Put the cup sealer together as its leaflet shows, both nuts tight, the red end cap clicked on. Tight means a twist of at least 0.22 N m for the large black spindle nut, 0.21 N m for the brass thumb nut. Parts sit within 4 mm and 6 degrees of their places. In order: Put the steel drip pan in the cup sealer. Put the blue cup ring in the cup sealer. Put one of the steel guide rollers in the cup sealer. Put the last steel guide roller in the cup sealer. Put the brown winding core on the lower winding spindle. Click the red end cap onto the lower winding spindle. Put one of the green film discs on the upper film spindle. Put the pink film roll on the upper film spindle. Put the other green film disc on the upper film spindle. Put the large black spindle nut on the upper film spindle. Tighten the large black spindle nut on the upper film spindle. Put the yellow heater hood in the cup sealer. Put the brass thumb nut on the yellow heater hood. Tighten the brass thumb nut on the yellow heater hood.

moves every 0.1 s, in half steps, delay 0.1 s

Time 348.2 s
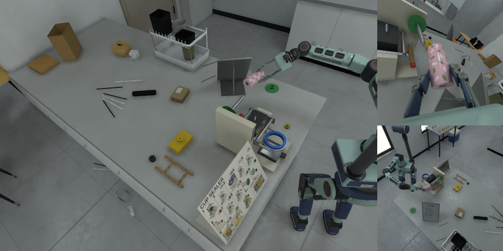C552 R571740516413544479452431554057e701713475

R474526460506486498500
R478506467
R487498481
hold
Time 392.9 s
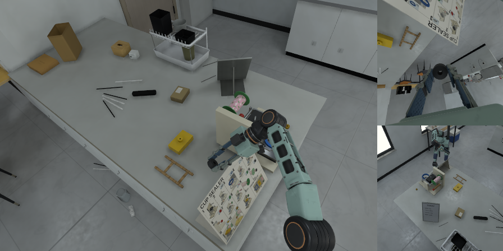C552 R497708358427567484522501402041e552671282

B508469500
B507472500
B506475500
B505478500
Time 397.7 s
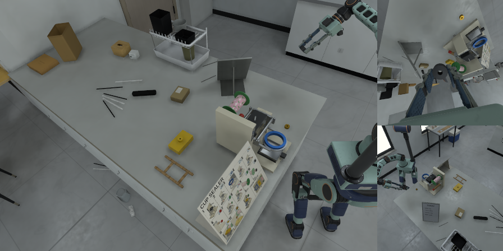C552 R637708535428566481527501404041e696671461

B516490501
B511493500
B507496500
B503498501
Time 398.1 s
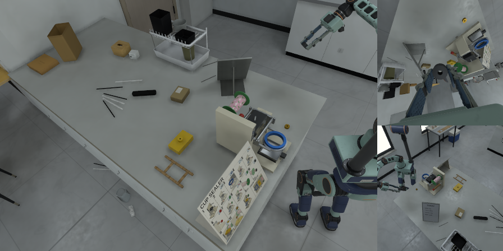C552 R641708542428567480527501404041e700671469

B504496507
B510490519
B518484533
B525478545
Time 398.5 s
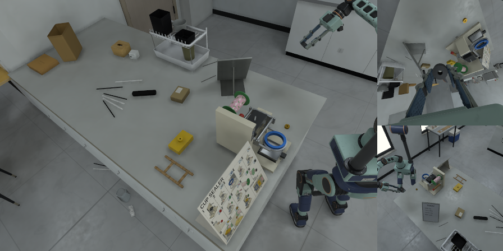C552 R639708543428567479530502404041e701671471

B530473554
B534470559
B536469563
B535469564
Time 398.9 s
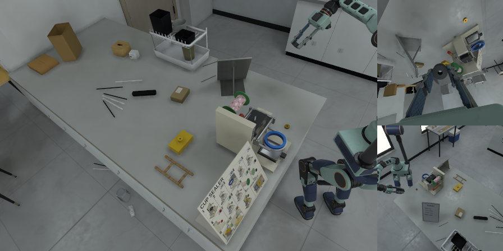C552 R627708546433567468544501410041e699671485

B534471562
B531473556
B525477546
B519483535
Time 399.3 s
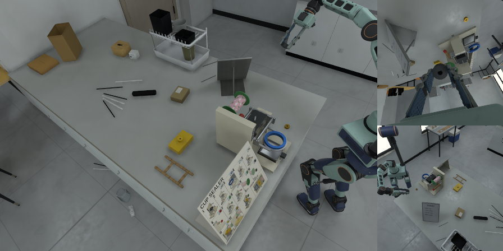C552 R612708547440567456560501420041e694671500

B511490522
B505496510
hold
hold
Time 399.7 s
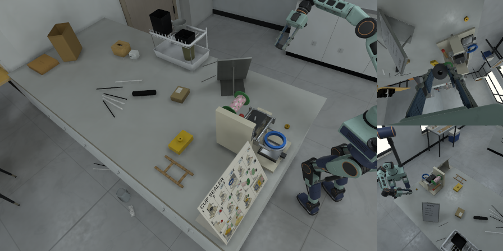C552 R606708546444567451566501425041e691671506

hold
hold
R494494476499496510500
R483490451497492520500
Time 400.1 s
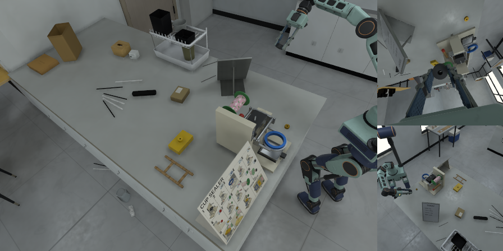C552 R606708546443567452566501425041e691671505

R464496438496490526500
R444508436496486530500
R430526439496482532500
R427540443498482534500
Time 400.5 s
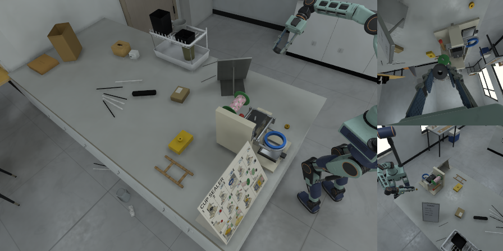C552 R598708534436554445570512430041e697666503

R427552445498482534500
R429558447498484534500
R431566450498484534500
R437570450498486536500
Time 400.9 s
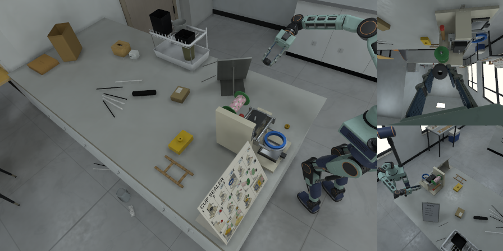C552 R582718522433536435574529440041e693676509

R441570450498486536500
R445570452498488536500
R447574453498490534500
R449572451500492534500
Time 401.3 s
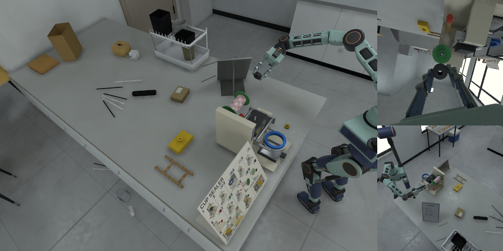C552 R569733511434517427570548448041e685695515

R446560442500492528500
R446540440499496518500
R455520447499498510500
R470504462
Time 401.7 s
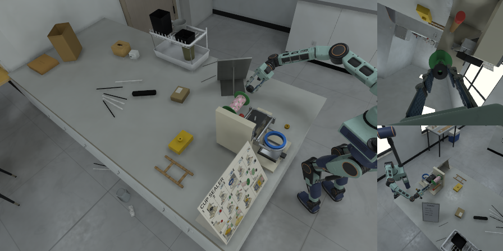C552 R557746499436503423562562451041e675713515

R485500481
hold
hold
hold
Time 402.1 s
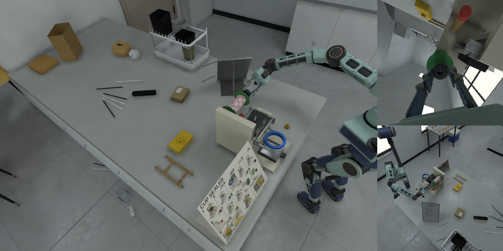C552 R553747494436502423561563451041e673714514

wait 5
R493498492
R487498483500500498500
R485498481
R489498487
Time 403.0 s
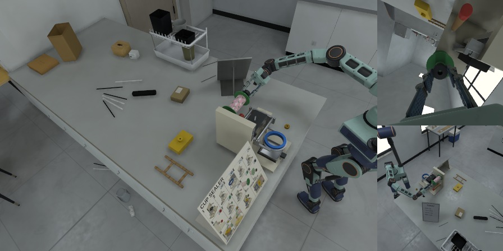C552 R552747492436502423561562451041e672713514

R494500494
hold
hold
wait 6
R498500498472502466500
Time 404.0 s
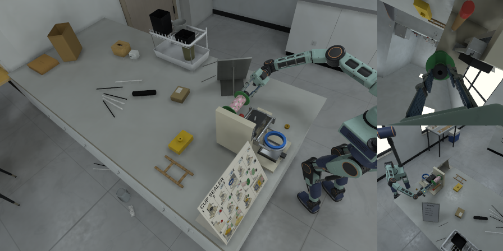C552 R550746490436502423561562451041e671713513

R498500498442502430500
R498500498431504419500
R498500498431504417500
R498500498431504417500e485474487
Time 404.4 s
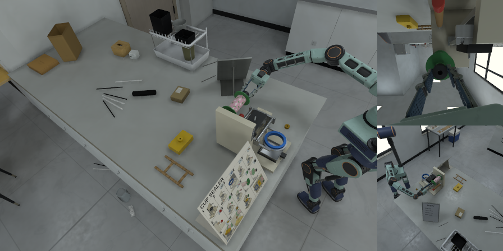C552 R550746490436502423577514437041e669711512

R500500498431504417500
R498500498431504415500
R498500498433504416500
R498500498433504416500
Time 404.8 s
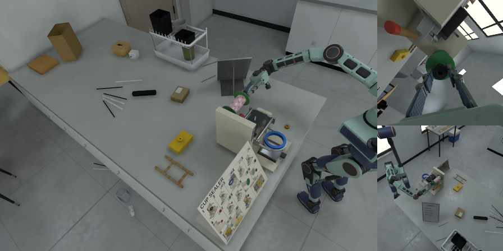C552 R550747490437501423560438450041e665707510

R498500498433506416500
R498500498433504416500
R498500498433504418500
R498500498431504415500
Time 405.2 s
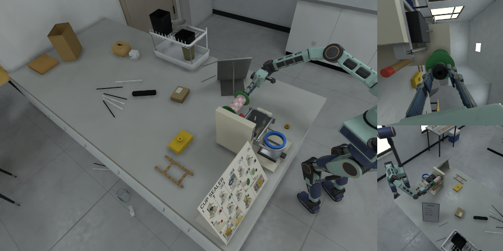C552 R550747490436501423513402487041e664704508

R498500498433502418500
R498500498431502417500
R498500498431504417500
R500500498431504417500
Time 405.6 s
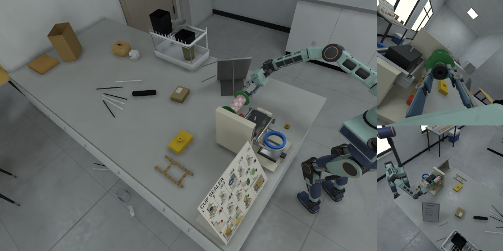C552 R550746490436503423454419535041e661702506

R500500498431506417500
R500500498431506417500
R500500498431504417500
R500500498431504419500
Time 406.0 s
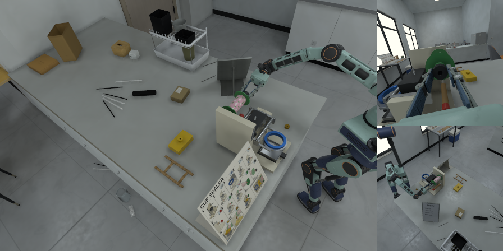C552 R550746490436503423423487563041e659701504

R500500498431506417500
R500500498431506415500
R500500498433504416500
R500500498433504416500
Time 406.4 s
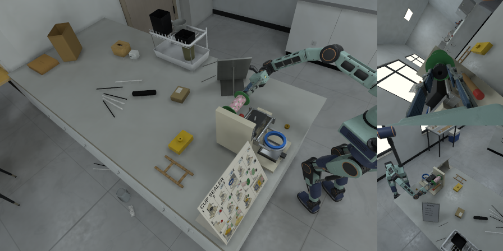C552 R550747490436501423446571546041e658700503

R500500498435504418500
R500500498433504416500
R500500498437502422500
R500500498461502451500
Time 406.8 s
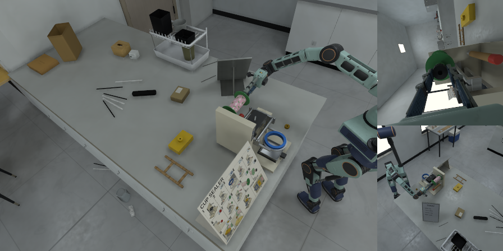C552 R550747490436502423494600507041e656699502

R500500498487500483500
hold
hold
R500500498500500500500
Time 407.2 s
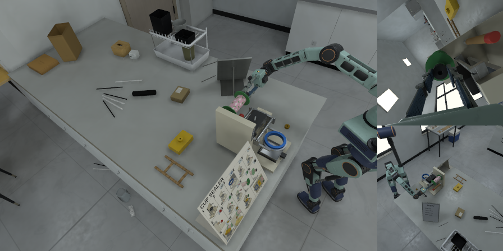C552 R550747490436502423524595483040e656698501

hold
hold
R500500498500500500510
hold
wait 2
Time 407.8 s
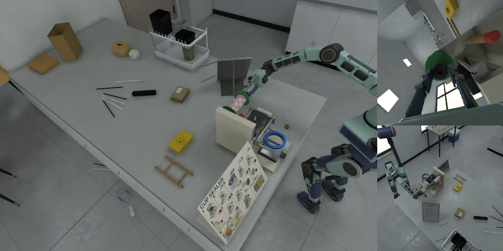C552 R550747490436502423525595482050e656698501

R500500502515500519500
R500500500543498551500e500500500
R500500500562498572500
R500500500567498580500
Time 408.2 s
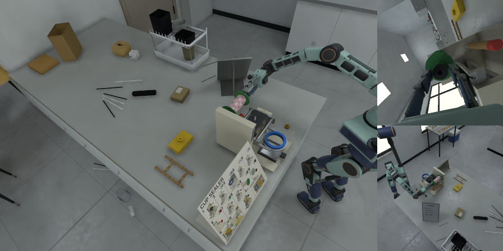C552 R550746490436502423514599491051e656698501

R502500502565496580500
R500500500567496580500
R500500500567498580500
R500500500567498580500
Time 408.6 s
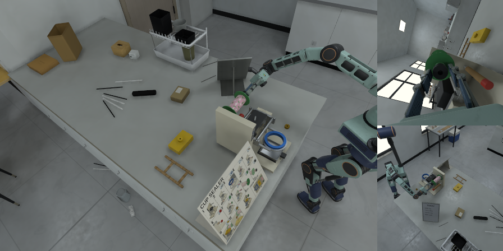C552 R550746490436502423457582538051e658699503

R500500500565496578500
R500500500567496580500
R500500502567498580500e506502504
R500500502565498580500
